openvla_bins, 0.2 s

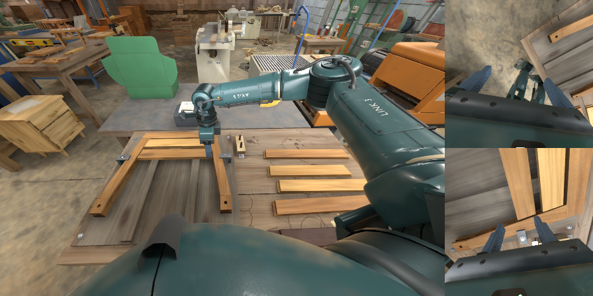R -51 -2 575, 0 69 72, -2 -72 69, 62. L -406 149 180, 0 69 72, 68 -53 51, 110. Base. Head -17 46. Camera 502, 0 -69 -72

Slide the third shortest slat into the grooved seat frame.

166 132 124 128 129 130 143 128 128 128 128 128 128 255 128 128 128 128 128
